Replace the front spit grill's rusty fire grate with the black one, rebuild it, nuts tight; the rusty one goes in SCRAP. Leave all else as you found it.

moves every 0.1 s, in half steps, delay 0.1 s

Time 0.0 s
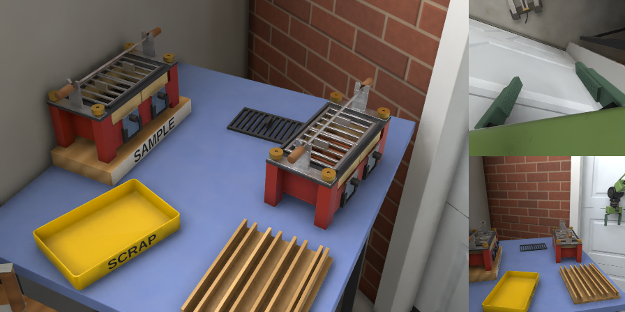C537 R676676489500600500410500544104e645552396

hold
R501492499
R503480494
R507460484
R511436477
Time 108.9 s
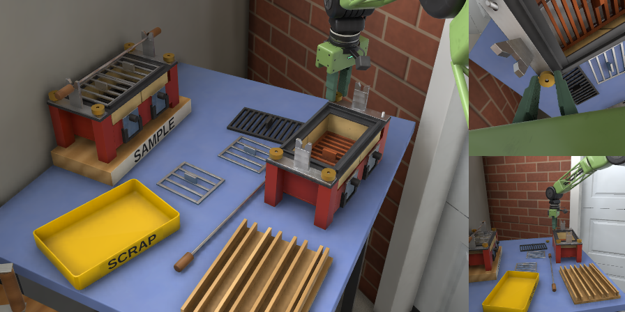C537 R560672527500600500425500434026e577559424

R500500500500418500500
R500500500500418500500
R500500500500420500500
R500500500500420500500
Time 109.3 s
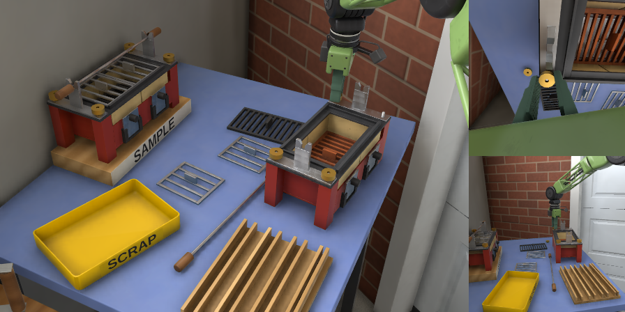C537 R560672527500600500478500403026e577559423

R500500500500420500500
R500500500500420500500
R500500500500420500500
R500500500500420500500
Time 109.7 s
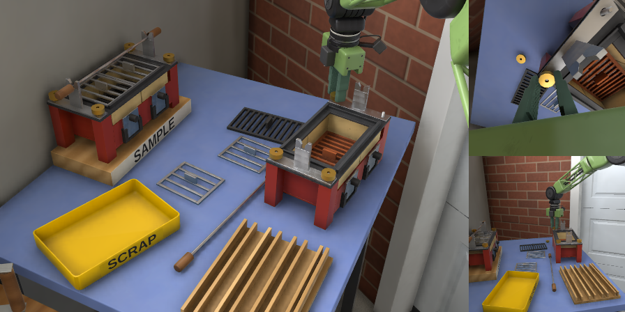C537 R560672527500600500538500408026e577559424

R500500500500418500500
R500500500500418500500
R500500500500420500500
R500500500500420500500
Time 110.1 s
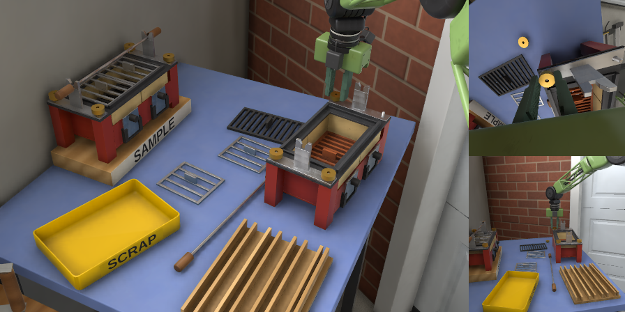C537 R560672527500600500585500447026e577559424

R500500500500420500500
R500500500500440500500
R500500500500474500500
hold
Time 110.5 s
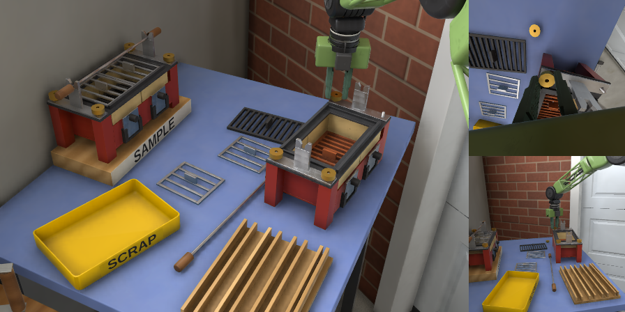C537 R560672527500600500600500492026e577559424

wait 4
R500502500
hold
hold
R500502500500500500510
R500502500500500500507
hold
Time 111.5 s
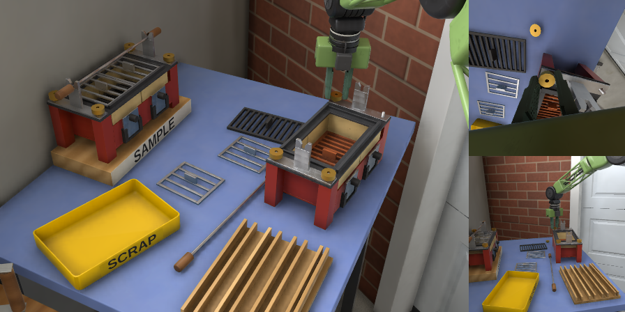C537 R560672527500600500600500494032e577559424

hold
R500498500500508500500
R500500500500538500500
R500500500500566500500
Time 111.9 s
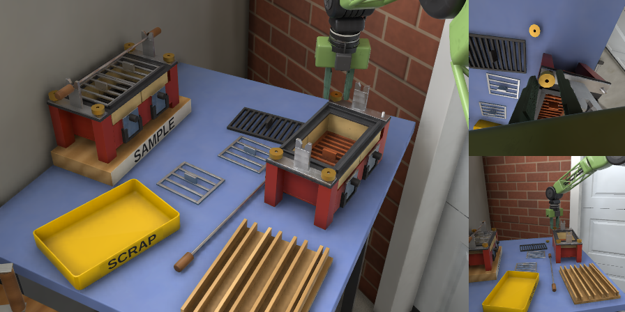C537 R560672527500600500599500488033e577559424

R500500500500578500500
R500500500500580500500
R500500500500580500500
R500500500499580499500
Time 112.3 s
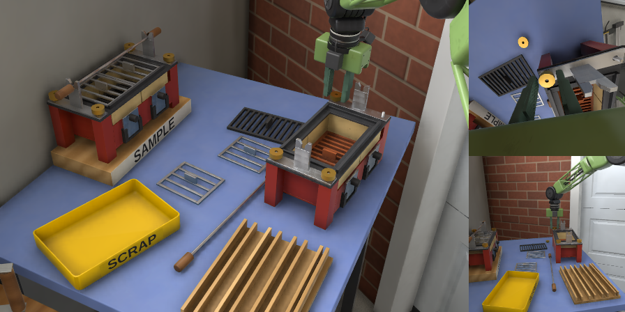C537 R560672527500600500575500434033e577559424

R500500500499582499500
R500500500500582500500
R500500500500580500500
R500500500500580500500
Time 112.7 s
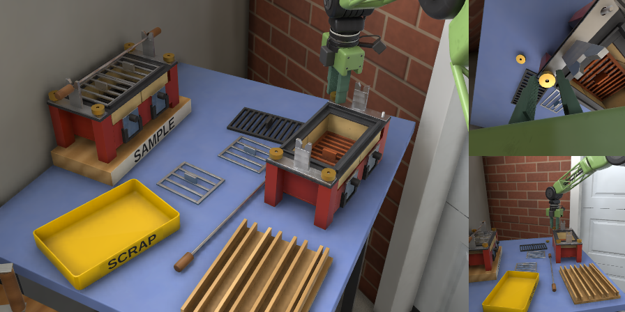C537 R560672527500600500523500403033e577559424

R500502500500580500500
R501498499500580500500
R500500500500580500500
R500500500500580500500
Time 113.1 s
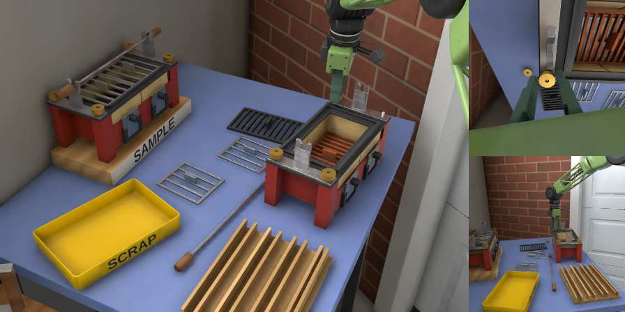C537 R560672527500600500463500407033e577559424

R500500500500580500500
R500500500500580500500
R500500500500582500500
R500500500500582500500
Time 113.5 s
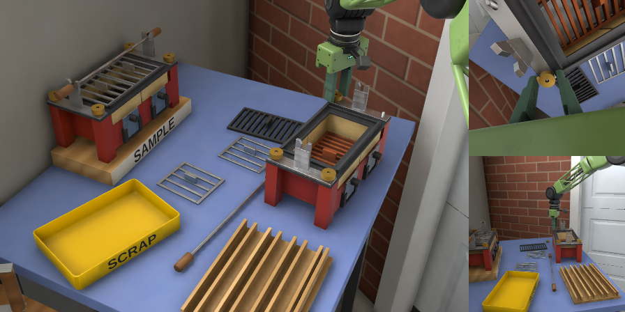C537 R560672527500600500416500446033e577559424

R500500500500580500500
R500500500500580500500
R500500500500580500500
R500500500500580500500
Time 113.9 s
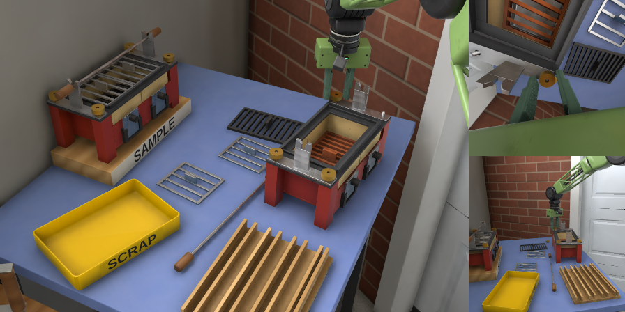C537 R560672527500600500400500505033e577559424

R500500500500580500500
R500500500500580500500
R500500500500580500500
R500500500500580500500
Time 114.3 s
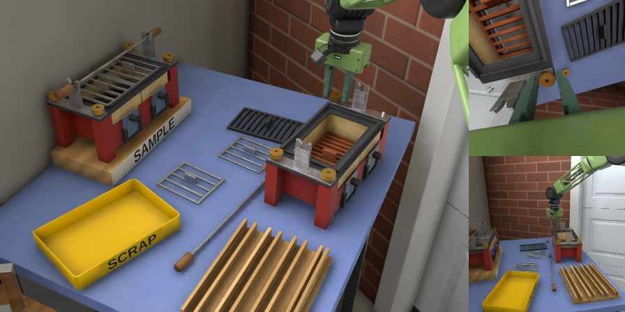C537 R560672527500600500417500556033e577559424

R500500500500582500500
R500500500500582500500
R500500500500580500500
R500500500500580500500
